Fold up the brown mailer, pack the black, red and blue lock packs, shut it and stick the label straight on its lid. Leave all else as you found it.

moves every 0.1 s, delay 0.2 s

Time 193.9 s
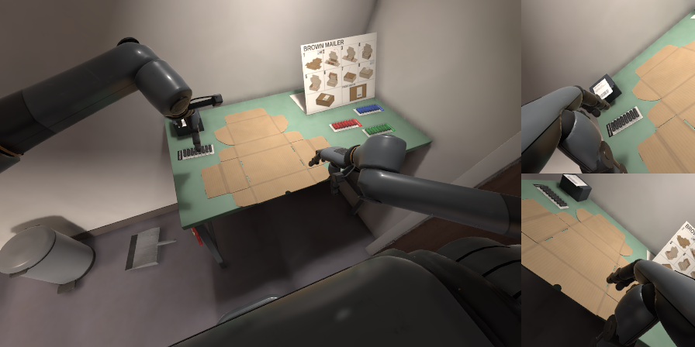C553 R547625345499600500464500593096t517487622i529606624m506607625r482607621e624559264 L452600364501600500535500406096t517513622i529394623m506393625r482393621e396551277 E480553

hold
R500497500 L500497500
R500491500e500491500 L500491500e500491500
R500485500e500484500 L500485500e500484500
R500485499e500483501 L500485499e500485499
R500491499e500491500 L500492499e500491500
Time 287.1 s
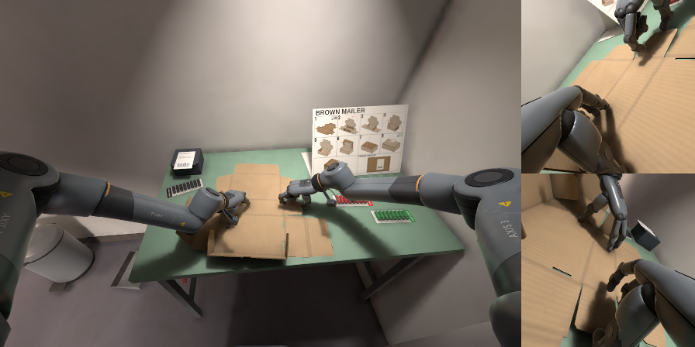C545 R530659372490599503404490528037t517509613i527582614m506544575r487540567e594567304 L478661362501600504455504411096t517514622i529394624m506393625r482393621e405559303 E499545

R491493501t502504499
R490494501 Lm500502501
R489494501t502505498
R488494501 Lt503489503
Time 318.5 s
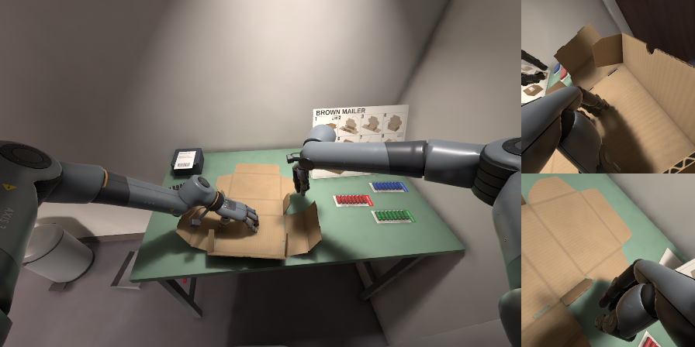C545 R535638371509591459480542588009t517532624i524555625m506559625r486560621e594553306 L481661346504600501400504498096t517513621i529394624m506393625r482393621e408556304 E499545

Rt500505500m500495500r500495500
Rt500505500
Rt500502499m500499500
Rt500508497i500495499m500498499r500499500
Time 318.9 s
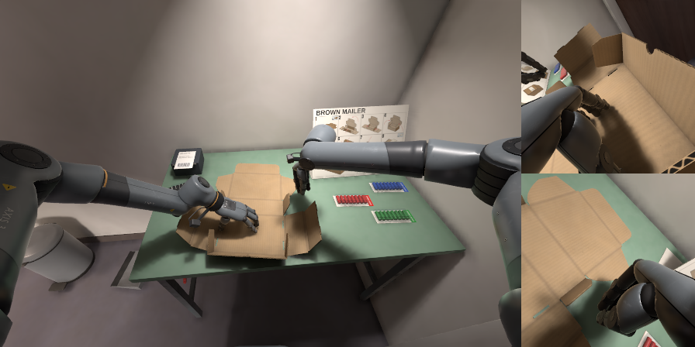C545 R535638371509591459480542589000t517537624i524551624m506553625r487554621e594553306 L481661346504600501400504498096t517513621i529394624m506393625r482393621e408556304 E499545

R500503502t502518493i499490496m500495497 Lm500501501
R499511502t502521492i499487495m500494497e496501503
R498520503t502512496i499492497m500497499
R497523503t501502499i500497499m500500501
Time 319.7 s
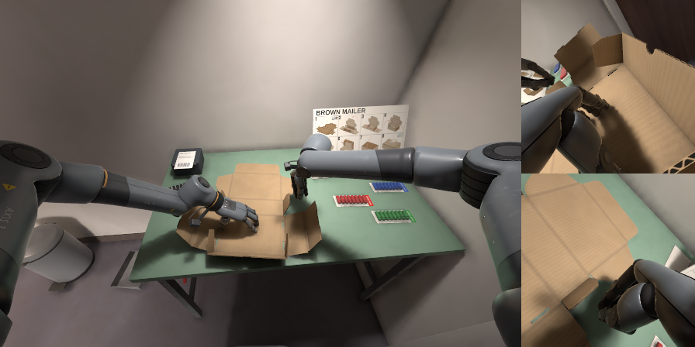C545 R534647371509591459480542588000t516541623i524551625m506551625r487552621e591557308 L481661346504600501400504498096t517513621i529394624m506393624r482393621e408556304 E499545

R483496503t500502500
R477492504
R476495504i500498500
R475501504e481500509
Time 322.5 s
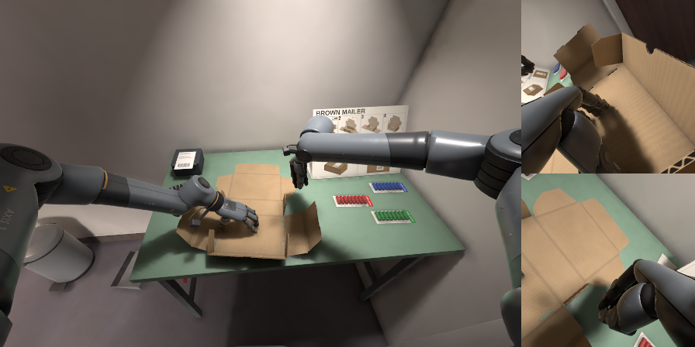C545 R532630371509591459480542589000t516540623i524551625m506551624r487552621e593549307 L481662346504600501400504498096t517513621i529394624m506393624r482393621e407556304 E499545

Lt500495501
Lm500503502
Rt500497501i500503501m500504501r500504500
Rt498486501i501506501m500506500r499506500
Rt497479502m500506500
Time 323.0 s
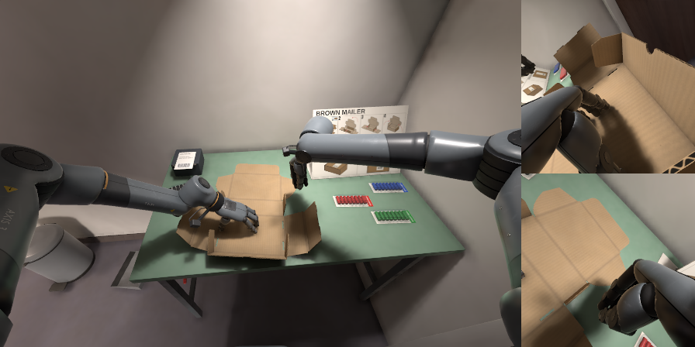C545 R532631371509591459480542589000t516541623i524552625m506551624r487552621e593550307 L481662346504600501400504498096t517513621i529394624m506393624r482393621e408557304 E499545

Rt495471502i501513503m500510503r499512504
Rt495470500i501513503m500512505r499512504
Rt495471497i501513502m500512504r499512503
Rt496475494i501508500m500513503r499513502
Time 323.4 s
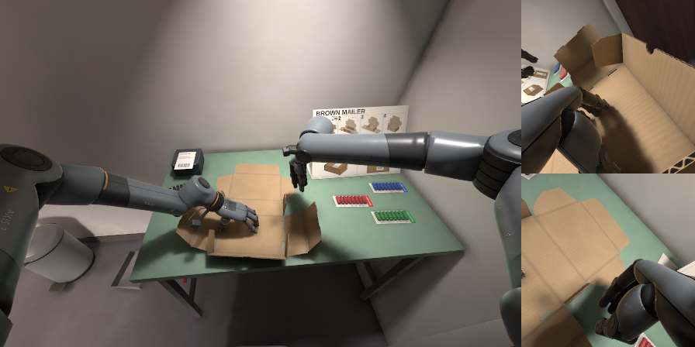C545 R532631371509591459480542589023t513520625i525560627m506559625r486560622e593550307 L481662346504600501400504498096t517513621i529394624m506393625r482393621e408557304 E499545

Rt497478493i501507500m500513503r499513501
Rt498484493i501509500m500513502r499513501
Ri501511500m500514501r499513500
Ri501510499m500514500r499513499
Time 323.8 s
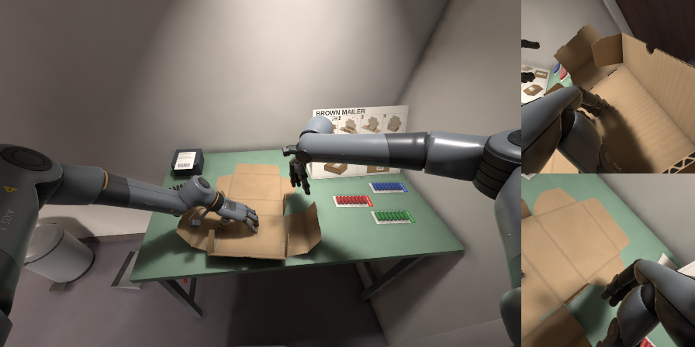C545 R532631371509591459480542589071t508487620i526573628m506576630r485577626e593550307 L481662346504600501400504498096t517513621i529394624m506393625r482393621e408557304 E499545

Rt500499500i501509499m500514500r499513499
Rt500501501i501510499m500514499r499513498
Rt500500501i501511498m500514498r499513497
Rt500498499i501508498m500514497r499513496
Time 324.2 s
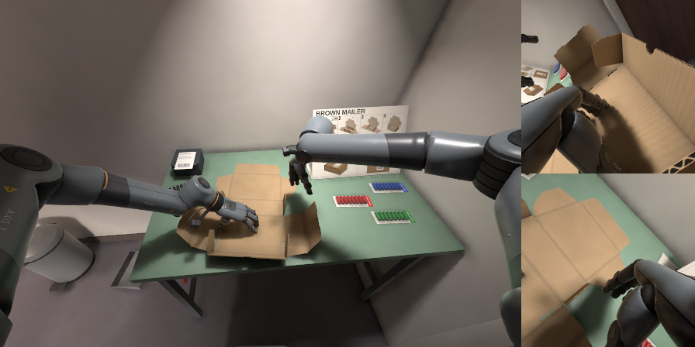C545 R532631371509591459480542589095t506478616i527586628m506594631r483594625e593550307 L481662346504600501400504498096t517513621i529394624m506393625r482393621e408557304 E499545

Ri501506498m500514496r499513496
R501502503i501506499m500513496r499512495
Rm500513495r499512494
Ri501506499m500512495r499512493 Lm500504501
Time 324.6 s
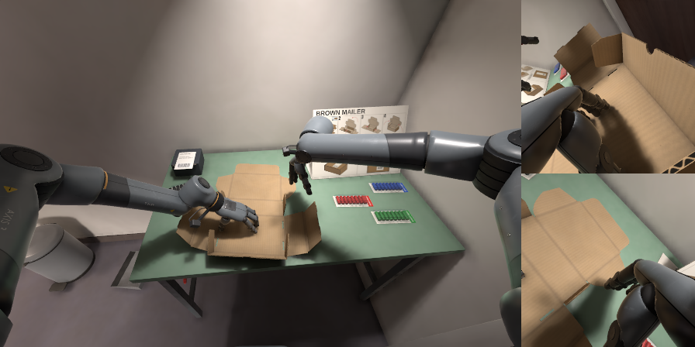C545 R532631371509591459480542589096t507478617i528594627m506612628r482611621e593550307 L481662346504600501400504498096t517513621i529394624m506393625r482393621e408557304 E499545

Ri501505498m500510495r499512493
Ri501505498m500508495r499511492 Lt500495501
Ri501506498m500507495r499510492
Ri501506498m500507495r499509492
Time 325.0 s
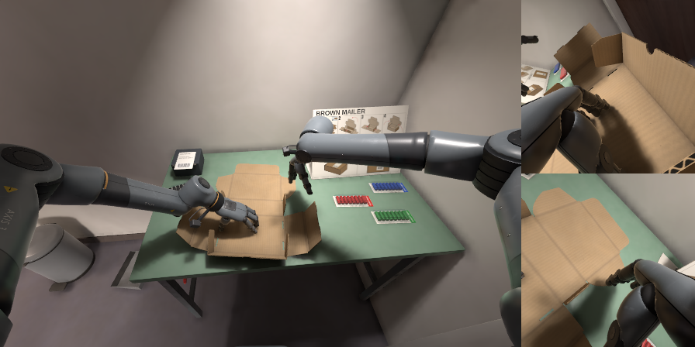C545 R532631371509591459480542589096t506477616i529601625m506627622r480626613e593550307 L481662346504600501400504498096t517513621i529394624m506393624r482393621e408557304 E499545

Ri501506498m500508494r499509491 Lm500504502
Ri501505498m500505496r499508492
Ri501505498r499505494
Ri501505498
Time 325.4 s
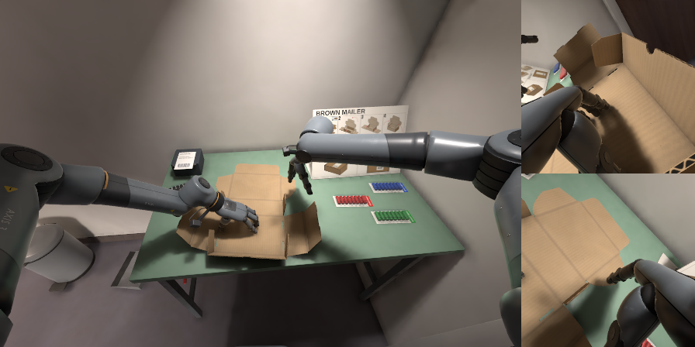C545 R532631371509591459480542589096t506477616i529606623m506637616r479639603e593550307 L481662346504600501400504498096t517513621i529394624m506393624r482393621e408557304 E499545

Ri501505498r500501499 Lm500504503
Ri501505497
Ri501505497
Ri501505497
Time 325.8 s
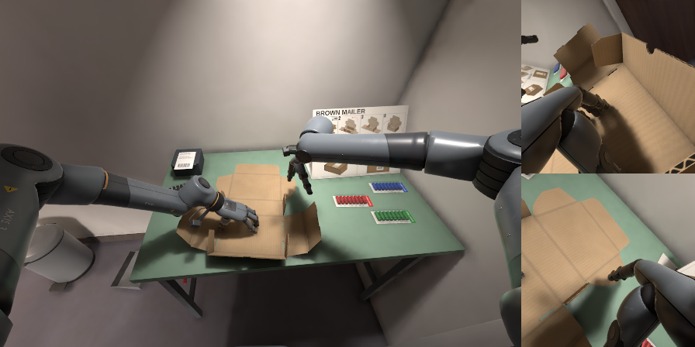C545 R532631371509591459480542589096t506477616i530612621m506639613r478644597e593550307 L481662346504600501400504498096t517513621i529394624m506393624r482393621e408557304 E499545

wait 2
Ri501505497
Lm500503501
Ri501505497
Ri501505497
hold
Ri501505497
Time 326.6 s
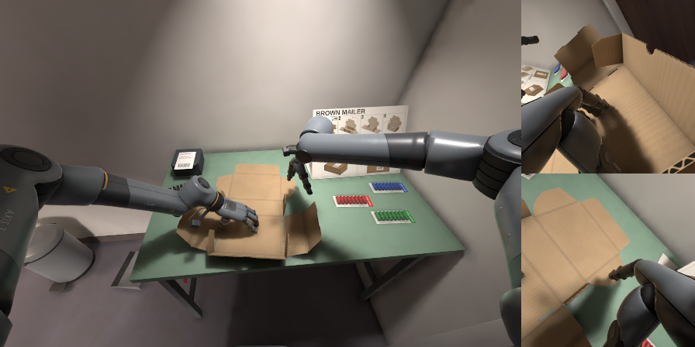C545 R532631371509591459480542589096t506477616i530615620m506639613r478644597e593550307 L481662346504600501400504498096t517513621i529394624m506393625r482393621e407557304 E499545

hold
Ri501505497
Ri501505497
hold
Ri501505497
Ri501505497
Ri501505497
Ri501505497
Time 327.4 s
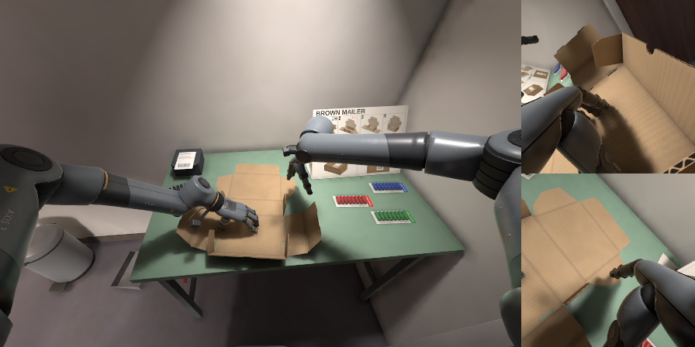C545 R532631371509591459480542589096t506477616i530619617m506639613r478644597e593550307 L481662346504600501400504498096t517513621i529394624m506393625r482393621e407557304 E499545

Ri501505497
Ri501505497
Ri501505497
Ri501504497
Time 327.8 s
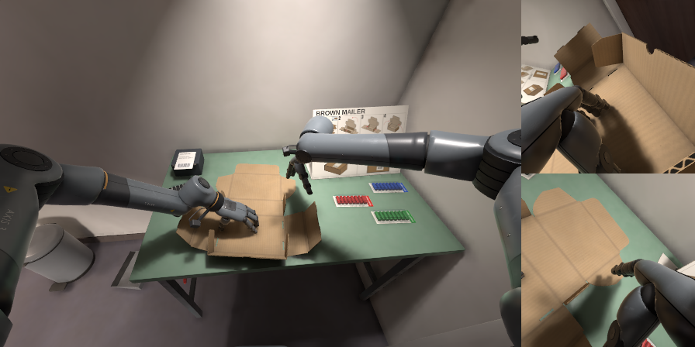C545 R532631371509591459480542589096t506477616i531625614m506639613r478644597e593550307 L481662346504600501400504498096t517513621i529394624m506393625r482393621e407557304 E499545

Ri501504496 Lm500504501
Ri501504496
Ri501504496
Ri501505496
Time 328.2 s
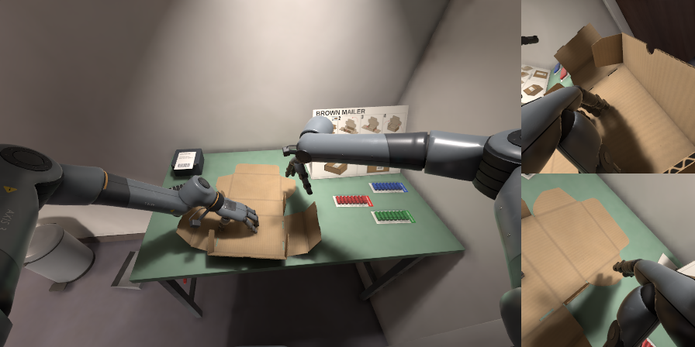C545 R532631371509591459480542589096t506477616i532631609m506639613r478644597e593550307 L481662346504600501400504498096t517513621i529394624m506393624r482393621e407557304 E499545

Lm500504502
Ri501504496
Ri500504496
Ri501504496
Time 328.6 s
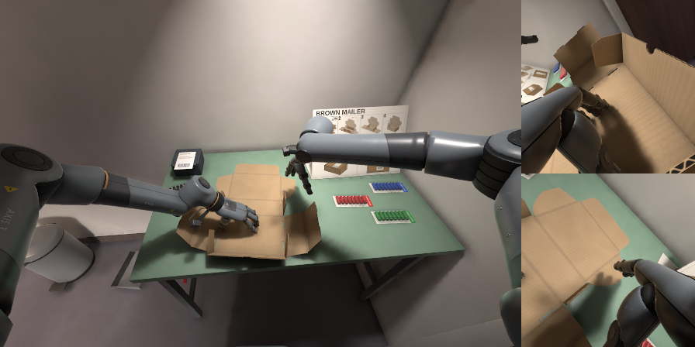C545 R532631371509591459480542589096t506477616i532633607m506639613r478644597e593550307 L481662346504600501400504498096t517513621i529394624m506393624r482393621e408557304 E499545

hold
Ri501504496 Lm500504503
Ri500504496
Ri500504496
Ri500504496
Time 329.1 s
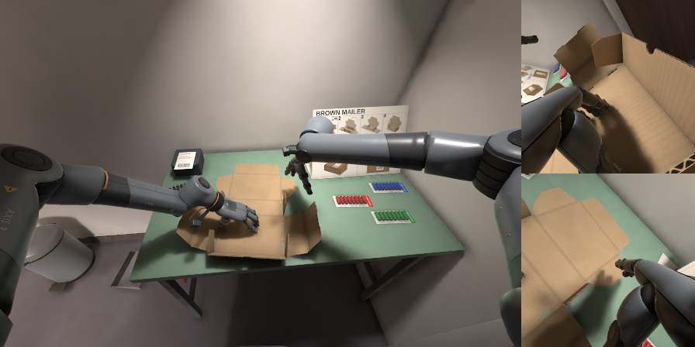C545 R532631371509591459480542589096t506477616i533637603m506639613r478644597e593550307 L481662346504600501400504498096t517513621i529394624m506393624r482393621e408557304 E499545

Ri500504496
R497504501502502500500i500504496
R488509496506508500500i500503496 Lm500504501
R481513490510513500500
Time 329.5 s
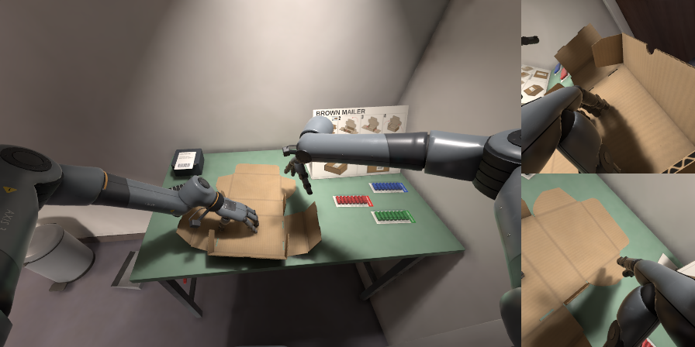C545 R532631371509591459480542589096t506477616i533642598m506639613r478644597e593550307 L481662346504600501400504498096t517513621i529394624m506393625r482393621e407557304 E499545

R478514488512515500500i500502497
R477515489512515501500i500503496
R477521488511515501500
R481528489509512501500e489519506
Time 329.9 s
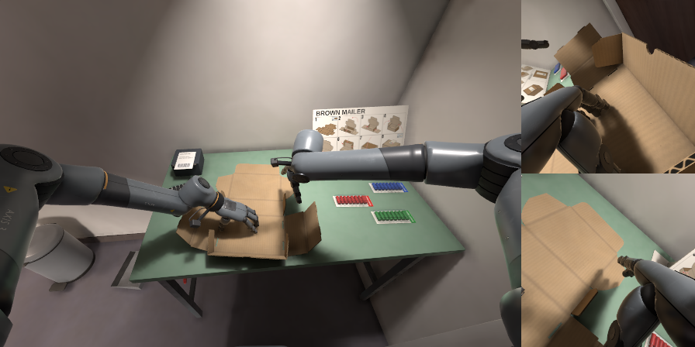C545 R524635367503596471496529596096t506477616i533643597m506639613r478644597e594552306 L481662346504600501400504498096t517513621i529394624m506393624r482393621e407557304 E499545

R489538492505507501500e489522505
R496538496
R500523499 Lm500504502
R501507502500500500500
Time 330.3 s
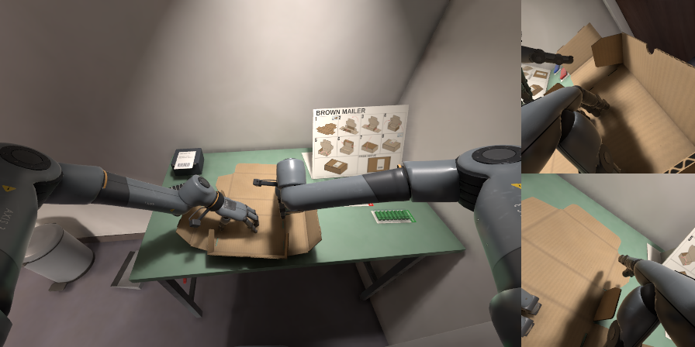C545 R516646362498599484512516598096t506477616i534645594m506639613r478644597e590559308 L481661346504600501400504498096t517513621i529394624m506393624r482393621e408556304 E499545

hold
hold
R500501502500500500500
Lt500495501
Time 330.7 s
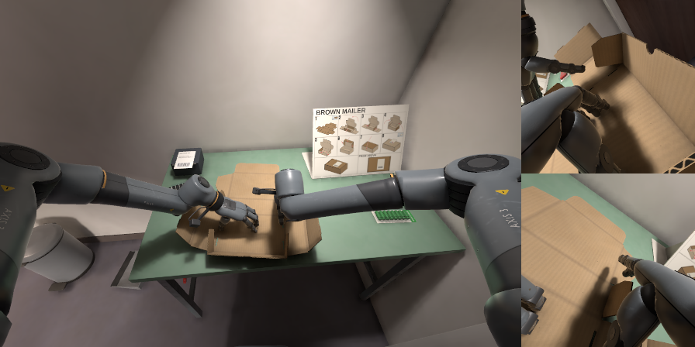C545 R516651361498599484513516598096t506477616i534645594m506639613r478644597e589563308 L481661346504600501400504498096t517513621i529394624m506393625r482393621e407556304 E499545

hold
R501502502
R501505500
R500509497
R499509494
